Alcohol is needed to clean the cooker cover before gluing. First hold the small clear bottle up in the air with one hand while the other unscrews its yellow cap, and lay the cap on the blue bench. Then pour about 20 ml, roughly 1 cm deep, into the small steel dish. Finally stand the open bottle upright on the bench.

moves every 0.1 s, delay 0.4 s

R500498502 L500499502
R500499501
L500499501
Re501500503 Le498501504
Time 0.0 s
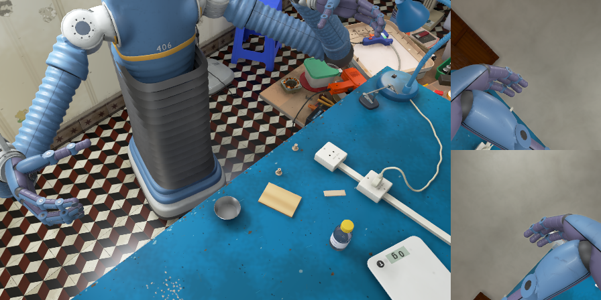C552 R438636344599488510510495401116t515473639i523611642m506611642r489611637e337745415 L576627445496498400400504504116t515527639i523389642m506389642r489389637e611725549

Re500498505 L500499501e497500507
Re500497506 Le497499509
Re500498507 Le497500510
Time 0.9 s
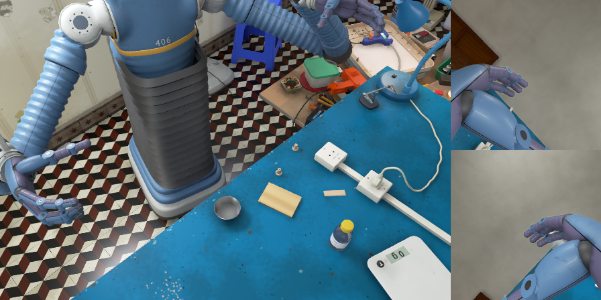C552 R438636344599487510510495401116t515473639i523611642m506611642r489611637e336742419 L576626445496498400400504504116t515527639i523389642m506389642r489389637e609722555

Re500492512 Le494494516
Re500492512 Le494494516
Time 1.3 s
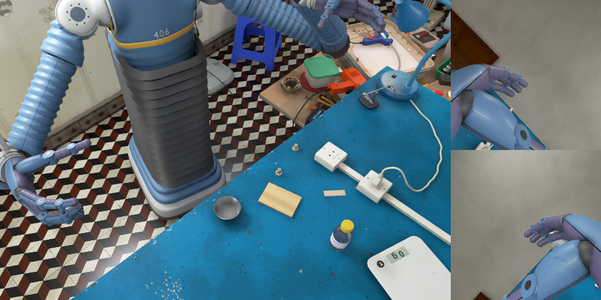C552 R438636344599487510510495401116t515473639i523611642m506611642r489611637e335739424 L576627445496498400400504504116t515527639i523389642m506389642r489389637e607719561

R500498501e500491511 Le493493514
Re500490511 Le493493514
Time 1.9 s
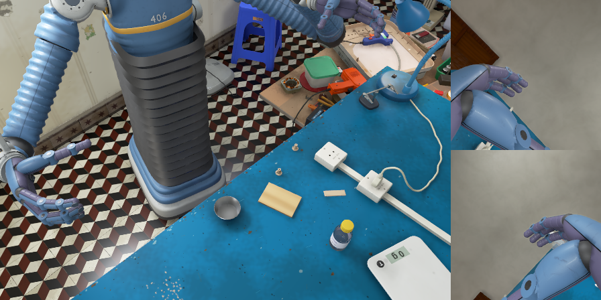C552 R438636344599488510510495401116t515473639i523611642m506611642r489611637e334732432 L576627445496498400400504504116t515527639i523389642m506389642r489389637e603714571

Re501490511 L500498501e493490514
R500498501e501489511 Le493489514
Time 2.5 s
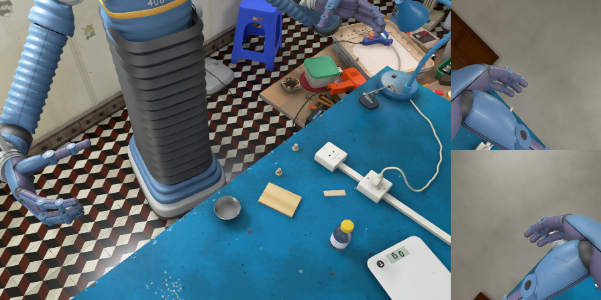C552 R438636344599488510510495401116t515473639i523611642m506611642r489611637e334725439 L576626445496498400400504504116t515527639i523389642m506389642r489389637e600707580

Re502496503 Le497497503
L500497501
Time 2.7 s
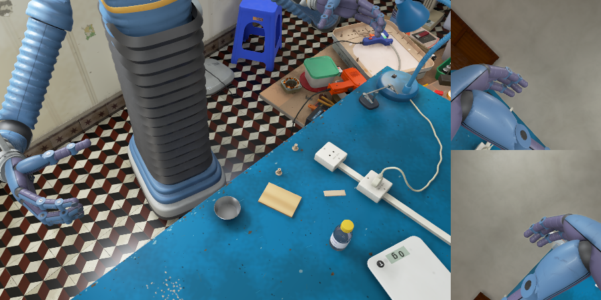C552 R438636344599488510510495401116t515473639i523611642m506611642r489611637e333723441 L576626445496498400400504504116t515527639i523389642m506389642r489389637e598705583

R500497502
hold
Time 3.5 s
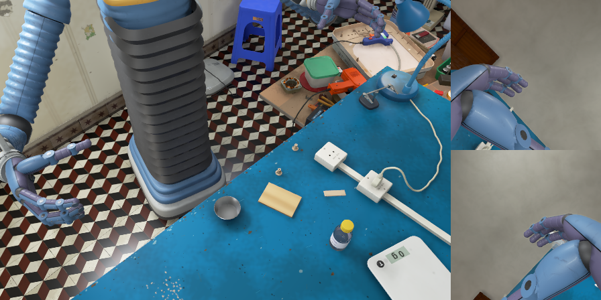C552 R438636344599488510510495401116t515473639i523611642m506611642r489611637e334721443 L576627445496498400400504504116t515527639i523389642m506389642r489389637e597703585

R500498501508498500500t500510502i500490500m500490500r500490500 L499508492t500490502i500510500m500510500r500510500e497501499
R500498501511497500500t500510501i500489500m500489500r500489500 L499512488502502499500t500490501i500511500m500511500r500511500
R500498501514496499500t500507503i500489500m500489500r500489500 L498515485502502499500t500491503i500511500m500511500r500511500
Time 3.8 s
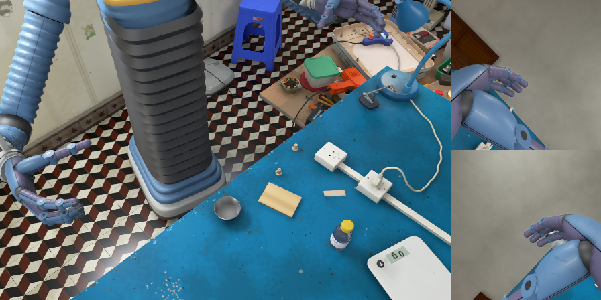C552 R438636344599488510510496401116t515474639i523609642m506610642r489610637e333721443 L576627444496498400400504504116t515526639i523390642m506390642r489390637e597704584

R500499502516496500500t500510500i500490500m500489500r500489500 L498521481503502499500t500490501i500511500m500511500r500511500
R500499501517496500500i500490500m500489500r500489500 L498523478503502499500t500491500i500505500m500505500r500505500e494509490
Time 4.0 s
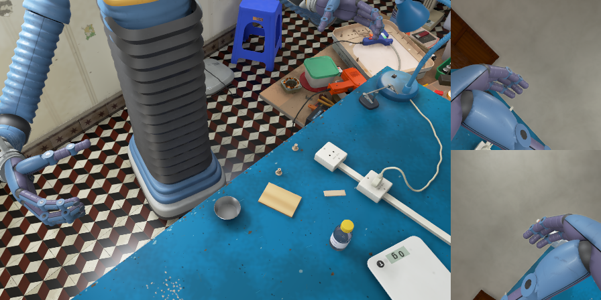C552 R438636344598487511512503401106t515481641i523602642m506603642r490603637e332720442 L576630442495499400400503505108t515521641i523398642m506397642r490397637e596704584

R500498501517496500500t500504498i500489500m500489500r500489500 L498524476503503499500t500495497i500505500m500505500r500505500e495507490
R500498501517495500500t500503499i500489500m500489500r500489500 L499525476503503499500t500500498e495507490
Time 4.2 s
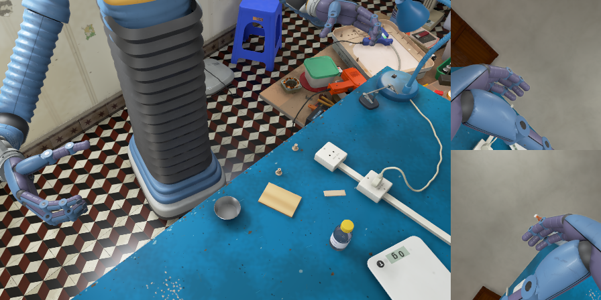C552 R438635344598485513514511402096t515486642i523597642m506597642r490598637e331718442 L575632439494501400400504506098t515516641i523403642m506403642r490402637e595705583

R500498501517495500500t500507499i500495500m500495500r500495500 L500525476503503499500e494507489
R500498502517495500500t500511500i500495500m500495500r500495500 L500525476504503499500t500497498e494507488
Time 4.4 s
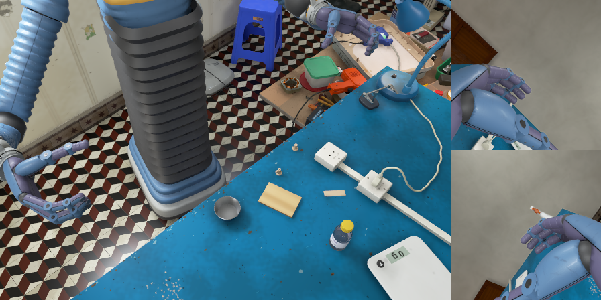C552 R438636344598483513517523404084t515492643i523590642m506590642r490591637e330716440 L575637435492503400400505508083t515508645i523410642m506410642r490409637e594707581

R500498502517495500500t500509501 L500525476504503499500t500497500e494506488
R500498502517496500500t500504501 L500526475504503500500t500497501i500502500m500502500e494506488
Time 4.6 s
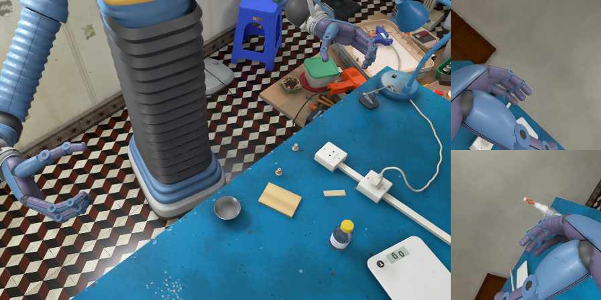C552 R438636344597481514520535409078t515490645i523583642m506583642r490584637e329714439 L574643429490505401401505510082t515509645i523412642m506411642r490411637e593709579

R501498502516496500500t500504500 L500526475503503500500t500499500i501500500m500501500e494505487
R501499502517495499500i500498500m500499500 L501526476503503499500t500499500i500499500m501500500
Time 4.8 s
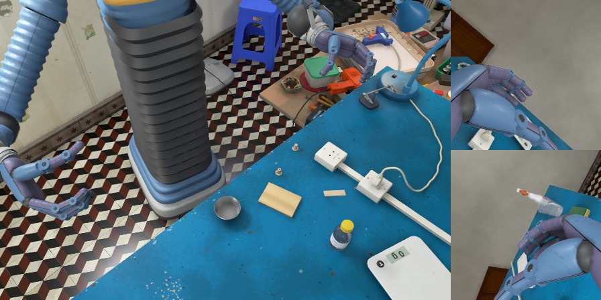C552 R438636344597479515524547415068t515497642i523579642m506579642r490580637e328712437 L574649423488508401401506512079t515507642i523413642m506413642r490412637e592710577

R501499502517495499500t500506501i500496499m500498499 L502526476504503499500i500499500m500499500
R501498502517495500500t500501500i500501500m501500500 L502525475504503499500
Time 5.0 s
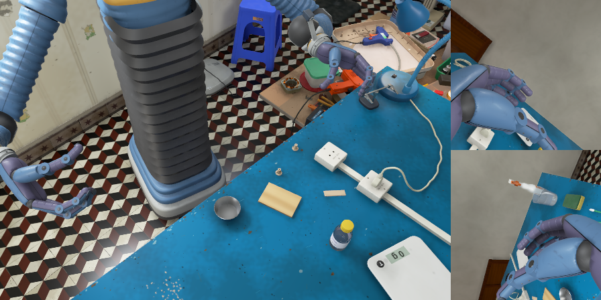C552 R438636344596476516527560425059t515503643i523577642m506577642r490577637e327710436 L574657416485512402401506515077t515505642i523413642m506413642r490412637e591711574

R500498502517495500500i500502500m500501500 L502525475504503499500e496501485
R500498502517496500500e505495493 L503526476504503499500e497500485
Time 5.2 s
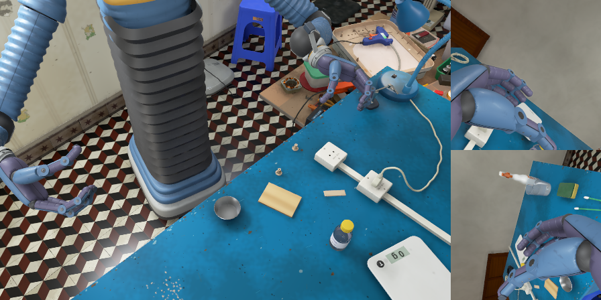C552 R438636344595474516529566431058t515504643i523577642m506577642r490577637e327708435 L574662412484513402402506517076t515505642i523414642m506414642r490412637e589712572

R501498502516496500500 L504525476503503499500e497500485
R501498503516495500500 L504526476503503499500
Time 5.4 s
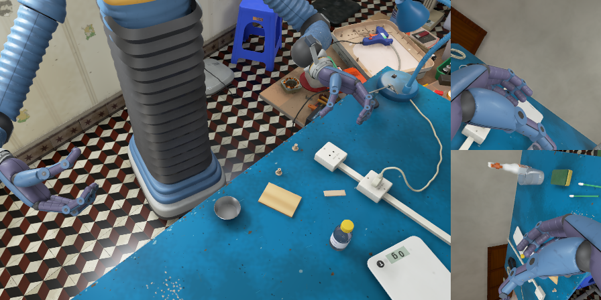C552 R438636344595471516532575442053t515507644i523574642m506576642r490577637e327706433 L574668406481516403402506520076t515504642i523413642m506413642r490412637e588713569

R501498502517495500500 L504525476504503499500
R501498502517495500500 L504525475504503499500
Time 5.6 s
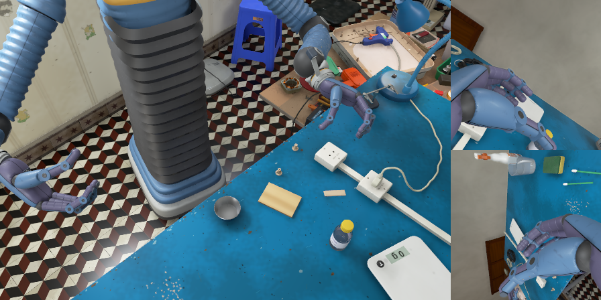C552 R438636344594469515535583456055t515506644i523577642m506577642r490577637e328705432 L574675399479520404403506523076t515504642i523413642m506413642r490412637e588713566

R500498502517495500500 L505525475504503499500e497497481
R500499502517495500500 L505525476504503499500e498496481
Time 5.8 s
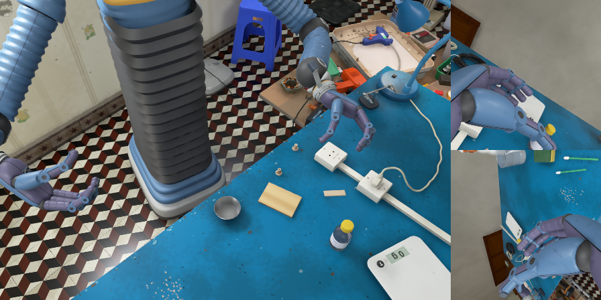C552 R438636344593467514536588468055t515506644i523577642m506577642r490577637e328704431 L575682393477522405404507526076t515504642i523413642m506413642r490412637e587713563

R501498503517495500500 L505524477504503499500e497496480
R501498503516496499500 L506523477503502499500e496496480
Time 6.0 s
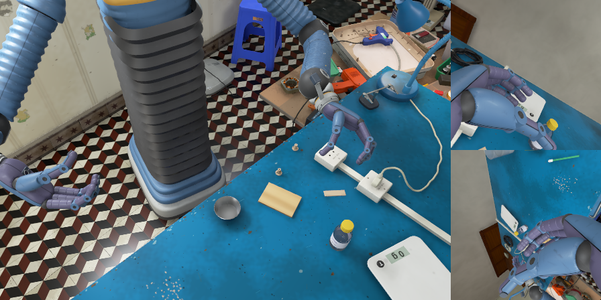C552 R438636344593465513537591481055t515506644i523577642m506577642r490577637e329703430 L576688388474525407404506528076t515504642i523413642m506413642r490412637e586713559

R501498502515496499500 L506520480503502499500e496496481
R501499502515496500500 L505517483503502499500e496496483
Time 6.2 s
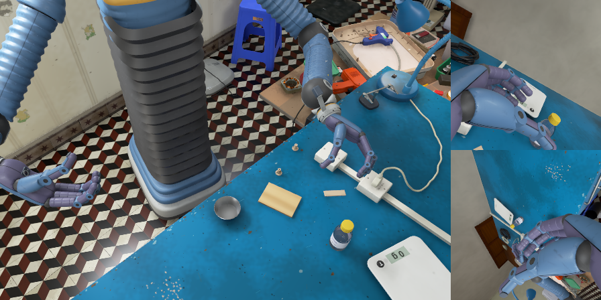C552 R438636344592463511538592495055t515506644i523577642m506577642r490577637e330702429 L577694382472529408405506531076t515504642i523413642m506413642r490412637e586712556

R501498502513496500500 L503514487502502500500
R500497503510497500500 L503509491502501500500
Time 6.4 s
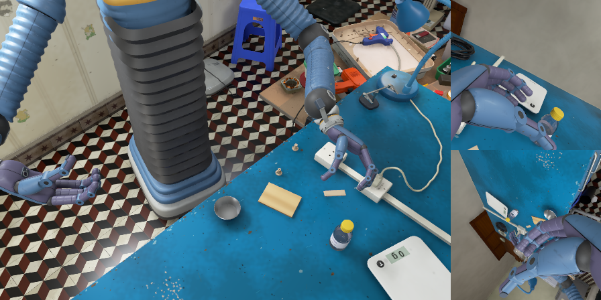C552 R438636344592462510538592505055t515506644i523577642m506577642r490577637e330701428 L577698378471531409406506532076t515504642i523413642m506413642r490412637e585711552

R500498503506498500500 L503506495
R500498502503499500500 L502503497
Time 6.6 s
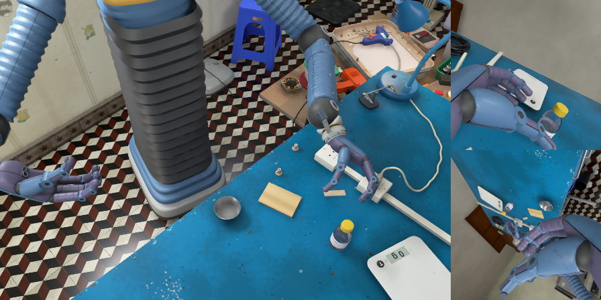C552 R438636344591460508538591517055t515506644i523577642m506577642r490577637e331701427 L578703373470533410406506534076t515504642i523413642m506413642r490412637e584711548

hold
R501497502501500500500
